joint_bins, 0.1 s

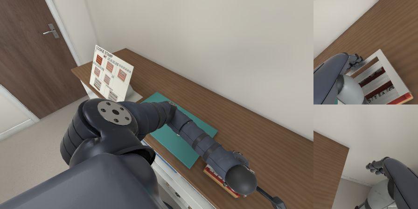R joints 114 52 -75 114 84 -98 61, 486 -199 471, 0 0 -100, 100 0 0, 96, tips 15 -12 123, 21 106 124, 4 106 125, -13 107 122, -28 104 102. L joints 48 24 -83 116 12 -103 96, 445 47 66, 4 1 -100, -96 -27 -4, 96, tips 15 16 120, 21 -109 122, 4 -106 125, -13 -107 121, -28 -102 103. Torso joints 820. Base. Head 59 47. Camera 92 68 651, 35 58 -73, 85 -52 0

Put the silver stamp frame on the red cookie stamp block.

128 128 128 128 128 128 128 255 128 128 128 128 128 128 128 128 128 128 128 128 128 128 128 127 129 126 128 125 130 129 248 128 128 128 128 128 128 128 128 128 128 128 128 128 128 128 128 128 128 128 128 128
